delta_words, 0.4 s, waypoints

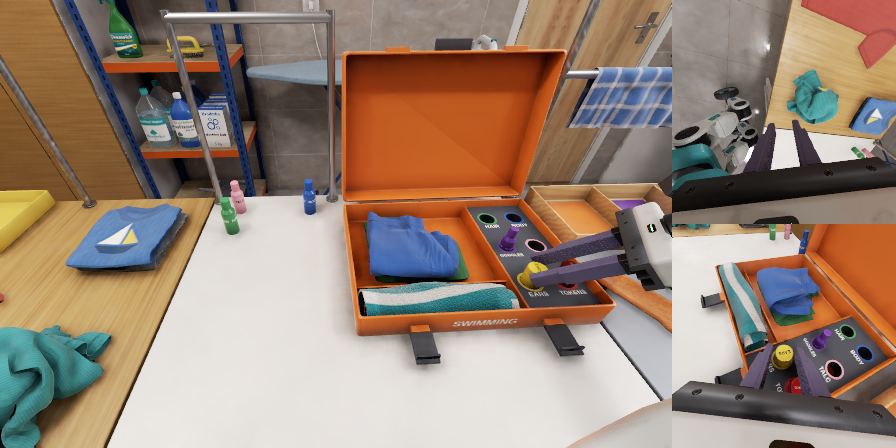R 352 399 356, -60 73 32, 46 -1 89, 42. L -440 250 28, 18 96 23, -42 -14 89, 31. Base. Head -24 40. Camera 1271, 0 64 77, 100 0 0

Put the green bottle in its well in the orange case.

R right 18 up 26 near 10 L right 0 B500500500
